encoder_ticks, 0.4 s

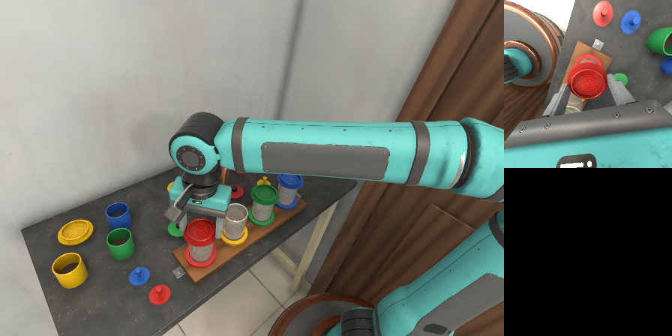R joints -46 -11 113 0 78 86, 388 343 117, 0 0 -100, 64 77 0, 69. Camera 32 492 613, 62 -46 -63, -51 -85 12
1520,1918,3339,2048,2935,3031,69

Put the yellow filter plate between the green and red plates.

1520,1918,3326,2048,2948,3031,74
